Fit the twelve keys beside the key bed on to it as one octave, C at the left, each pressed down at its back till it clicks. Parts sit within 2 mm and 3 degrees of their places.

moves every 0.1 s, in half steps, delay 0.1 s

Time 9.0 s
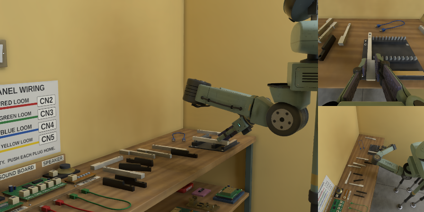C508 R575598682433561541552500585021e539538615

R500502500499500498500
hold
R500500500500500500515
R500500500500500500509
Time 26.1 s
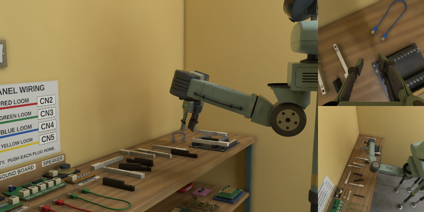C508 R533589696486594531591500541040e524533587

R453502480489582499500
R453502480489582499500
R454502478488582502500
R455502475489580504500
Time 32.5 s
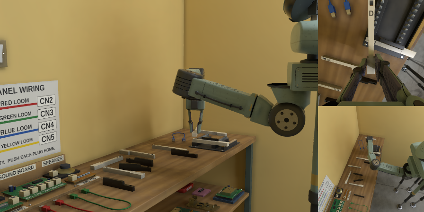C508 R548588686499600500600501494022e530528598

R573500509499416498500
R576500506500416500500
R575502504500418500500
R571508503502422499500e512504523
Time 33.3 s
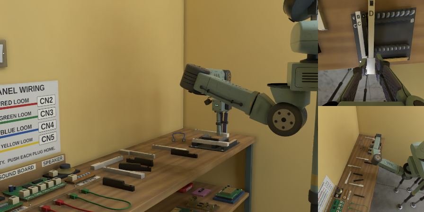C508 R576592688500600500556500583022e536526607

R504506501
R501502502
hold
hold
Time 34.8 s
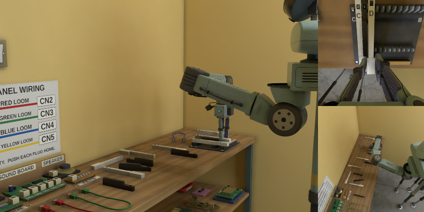C508 R576598688500600500552500585022e536528607

R500506500
R500504500
hold
hold
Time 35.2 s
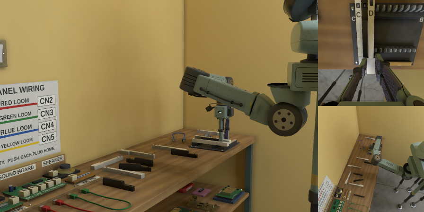C508 R576598688500600501552500585022e536528607

R500502500499500498515
R500502500499500498509
hold
hold
R500494500
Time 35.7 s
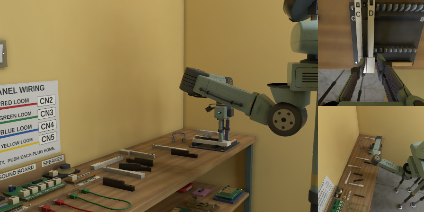C508 R576599688500600501552499585031e536528607

R500488500
R498480501
R494472502501500502500
R478474510505500509500
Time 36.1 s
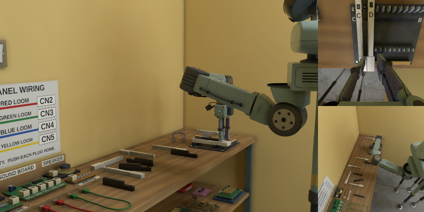C508 R576596688500600501552499585031e536526607

R452484521510500518500
R428494531515500525500
R407500538519500531500e491510492
R402504540520500533500e487518492
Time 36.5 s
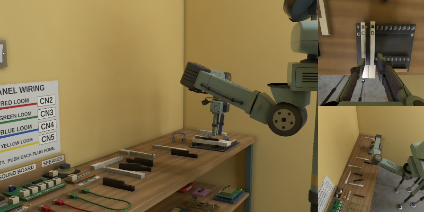C508 R564593693486599509552500585031e536524605

R408508540520500533500e492510494
R426508532516500528500e498496494
R456506519510502518500
R480504509507500508500
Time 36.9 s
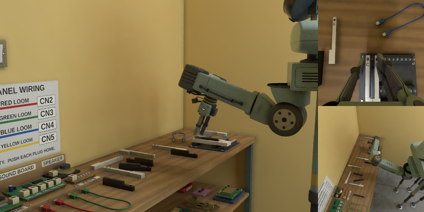C508 R547594700466592520552501585031e535525604

R494508502503500503500
R498512501
R500514500
R500518500
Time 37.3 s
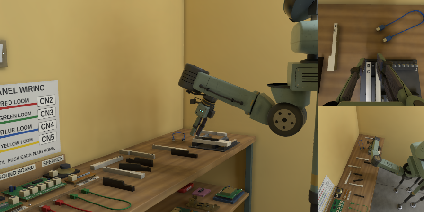C508 R545596701464591522553500585031e534526604

R500518500
R500518500
R502518499
R501516497
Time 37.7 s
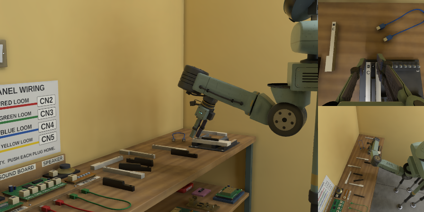C508 R545597701464590523553499585031e534527604

hold
hold
R501506497
R501494497496500499509
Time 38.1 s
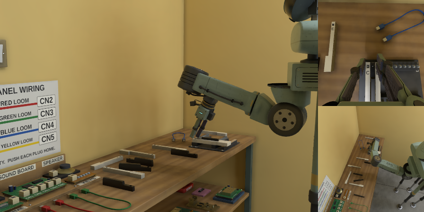C508 R545597701464590524553499585031e534527604

R501470497
R499450498498506501500
R496456493497520499500
R492476488497534497500
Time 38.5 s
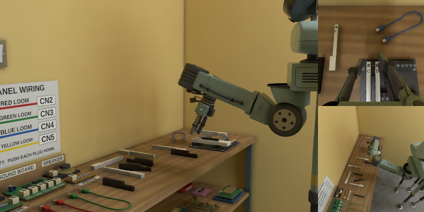C508 R545590701465591523556500583040e534523602

R488492483496552495500
R486500477494566494500
R485502474491576492500
R486502473490578495500
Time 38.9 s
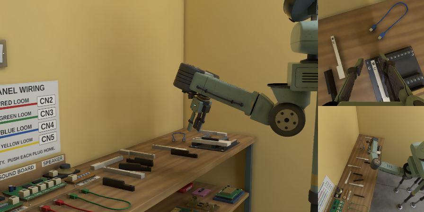C508 R543589696480593531584500554040e526527590

R486502473489578498500
R487502469489580498500
R489502468489580498500
R491502467488580502500
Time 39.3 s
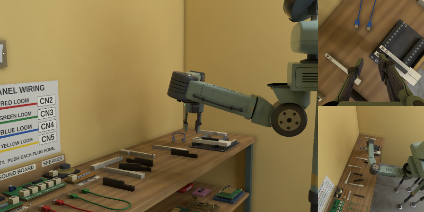C508 R540589690500596529600500498040e522533583

R490502465489578504500
R490502463489578504500
R489502462489578506500
R491502461492580507500
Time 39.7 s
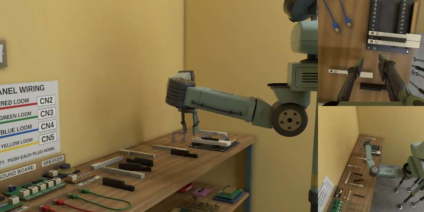C508 R538589682512598517582500443040e521537582

R490502459492578509500
R487502456492578509500
R484504455495578510500
R484504455498578511500
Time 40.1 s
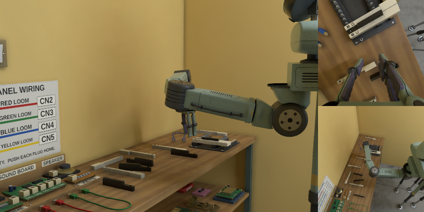C508 R535590673512599505537500407040e520538580

R484502453498578511500
R482502453498578511500
R478508455499574511500
R479512458501568508500
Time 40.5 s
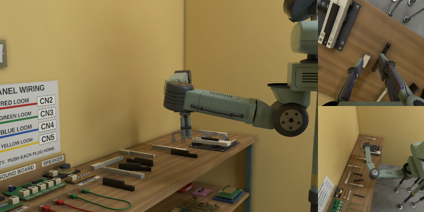C508 R532590663505600499480500402040e518539573

R485516467502552506500
R488516479501536504500
R494512489501518502500
R497508497
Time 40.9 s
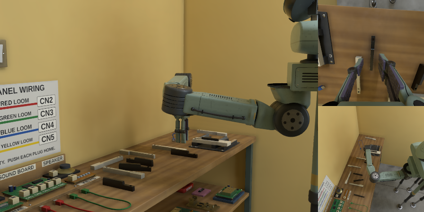C508 R528593657500600500448500415040e517541567

hold
hold
hold
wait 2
R500506500
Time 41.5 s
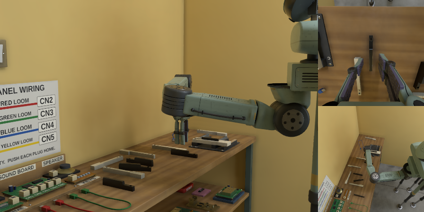C508 R528594657500600500448500415040e517541567

R500516500500500500481
R500530500
R502540499
R502542499
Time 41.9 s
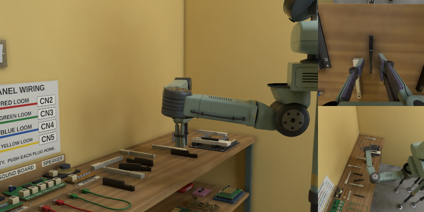C508 R528600657500600500448500415029e517544567

R500536500501502502500
R500524500
R500514500
hold
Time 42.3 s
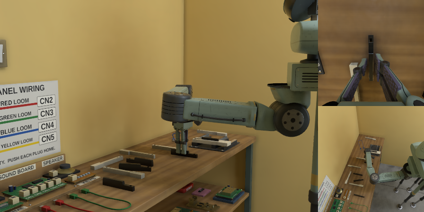C508 R528606657500600500447500415021e517546567

hold
R500500500500498500479
hold
R498500501500500500500
hold
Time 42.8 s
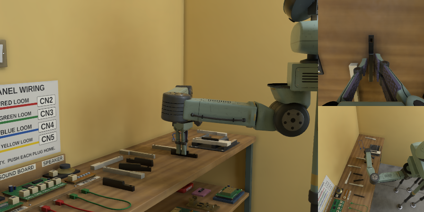C508 R528606657500600500447500415014e517547567

R500500500
hold
hold
hold
R500490500
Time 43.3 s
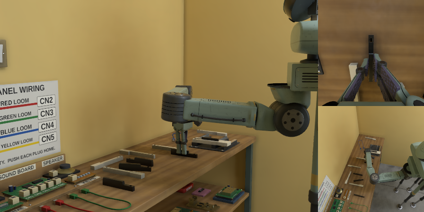C508 R528606657500600500447500415012e517547567

R500478500
R500452500
R503432501500498500500
R509430508500486500500
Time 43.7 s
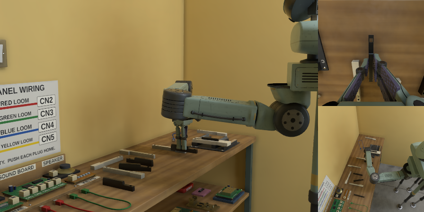C508 R529597657500600501448500415012e517542567

R516442516498472501500
R525468529498454501500
R535488539500438500500
R541498545502426499500
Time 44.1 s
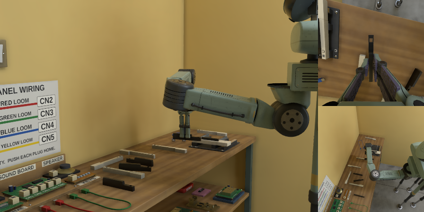C508 R534588663499600500478499403012e519536574

R540500548502420499500e513494550
R538500550500418500500
R536500549500418500500
R536500549502416499500
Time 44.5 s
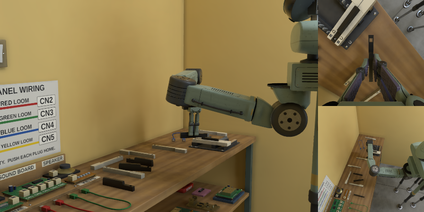C508 R542588673500600499537499407012e523534586

R533500546502418499500
R531500547500416500500
R528500545501418502500
R527500541501418502500
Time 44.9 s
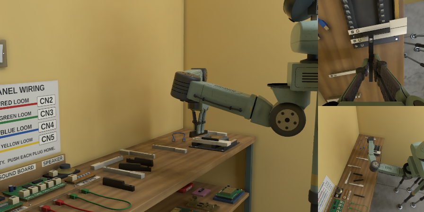C508 R548588683500600499583500445012e528531596

R526500540502416499500
R526498538502418499500
R525500536501418502500
R524500534501418502500
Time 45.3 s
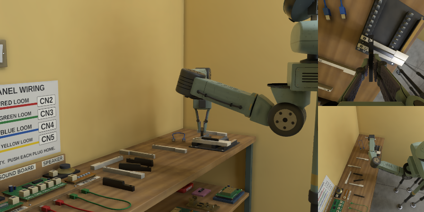C508 R554588691500600499600500504012e533529604

R525500529500418500500
R524500528502416499500
R526502525502420499500
R527508523500424500500
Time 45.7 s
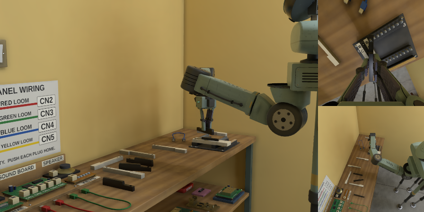C508 R559589697500600500580500560012e538527610

R523514517500434500500
R515516514500454500500
R509516508500474500500
R505514502502488499500
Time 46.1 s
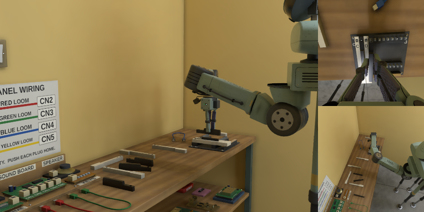C508 R563592700500600499554500584012e541527613

hold
R500502500500500500500
R500500500
R500502500
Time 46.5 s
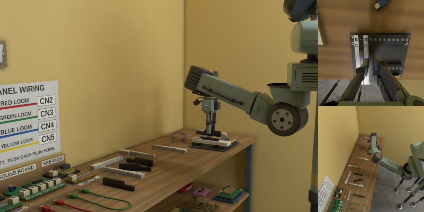C508 R563593700501600500553500585012e540527613

hold
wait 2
R500502500
R500506500
R497512499
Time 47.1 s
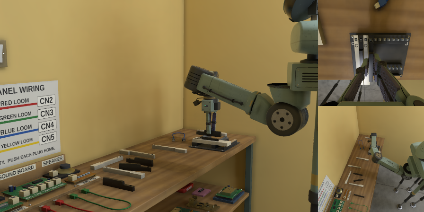C508 R563594700501600500553500585012e540527613

R497516499
R500516500
R502516499
R500514500
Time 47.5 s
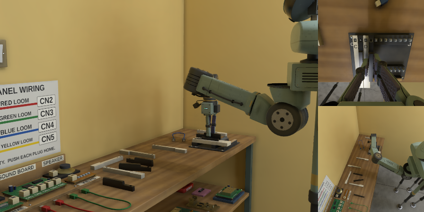C508 R563597700501600500553500585012e540529613

R500510500
R500508500
R500508500
hold
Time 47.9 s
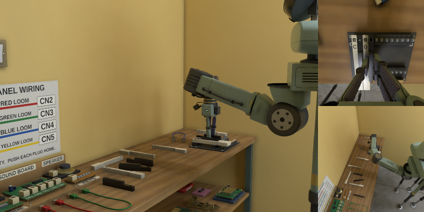C508 R563599700500600500553500585012e539530613

hold
hold
R501492502
R501480502
R500458500
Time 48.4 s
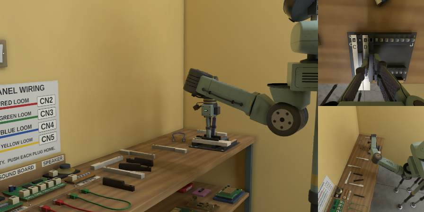C508 R563597700501600499552500585012e540529613

R500446500
R500462500
R501486502
R501508502
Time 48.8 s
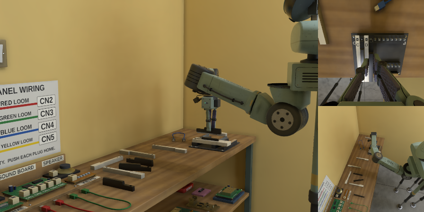C508 R563589700501600500553500585012e541526613

R500518500
R500518500
R500512500
R500506500
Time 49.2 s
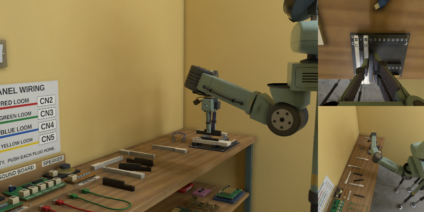C508 R563593700501600500553500585012e540527613

hold
hold
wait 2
R500504500500502500500
R500508500
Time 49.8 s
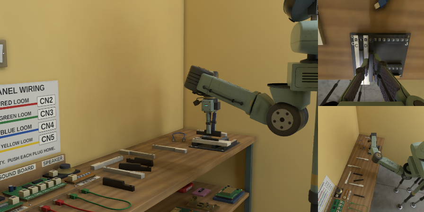C508 R563593700501600500553500585012e540527613

R499512498502502499500
R499514498
R500516500
R500514500
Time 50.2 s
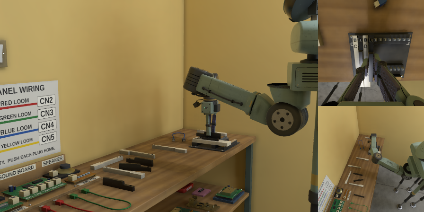C508 R563596700501600501554499584012e539529613

R500512500
R500510500
R501510502
R501508502
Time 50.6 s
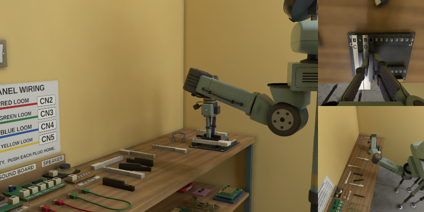C508 R563598700500600500554500584012e539530613

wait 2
R501502502
hold
R501502502500502500514
R501502502500502500506
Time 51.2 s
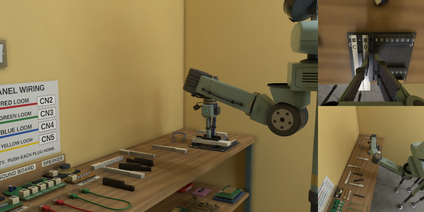C508 R563599700500600500553500585012e539530613

hold
hold
R500498500
R500492500
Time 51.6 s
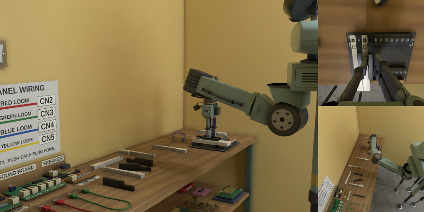C508 R563599700501600500554499584018e539530613

R501484502
R497474503501500502500
R491470503504500507500
R473480507513498519500
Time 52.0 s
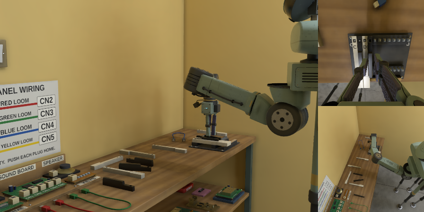C508 R562594701498600502554499584018e540527613

R456494513519498531500
R443504518524498540500e492486484
R439508519526498544500e488500485
R456506513519498531500e490506491
